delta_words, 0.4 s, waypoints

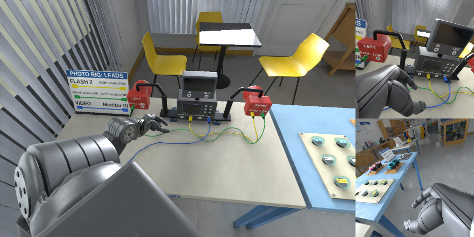R 472 510 -103, 1 63 78, 97 18 -15, 16, tips 12 20 105, 13 60 105, 5 37 62, -8 33 56, -18 33 49. L -51 507 398, 77 64 4, 19 -17 -97, 16, tips 13 -20 105, 13 -60 106, 5 -36 62, -8 -34 56, -18 -33 50. Base. Head 44 49. Camera 688, -1 75 66, 100 1 0

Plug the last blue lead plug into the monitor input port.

R left 6 up 3 away 4 tipaway 0 close 1t500500500i500500500m500500500r500500500l499500499 L left 6 down 1 away 3 tipaway 0 close 1i500500500m500500500l500500500 B465586600
